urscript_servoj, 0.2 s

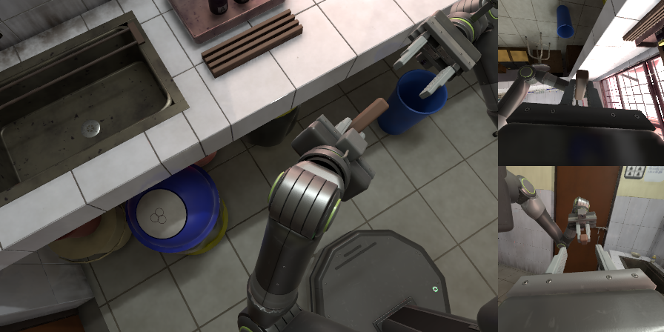R joints 28 5 93 107 -92 108, 478 -20 1124, -25 96 13, 95 22 22, 55. L joints 26 28 132 75 -95 -27, 452 130 1120, 31 -75 -59, 95 22 22, 21. Torso joints 769. Camera 359 373 1623, 24 -14 -96, -51 -86 0
servoj([0.4884, 0.0888, 1.6240, 1.8663, -1.6115, 1.8801]) # right
rq_move(127) # right
servoj([0.4561, 0.4967, 2.3098, 1.3015, -1.6636, -0.4795]) # left
rq_move(206) # left
set_torso([0.769])

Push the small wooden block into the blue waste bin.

servoj([0.4566, 0.4904, 2.3053, 1.2961, -1.6661, -0.4847]) # left
rq_move(219) # left
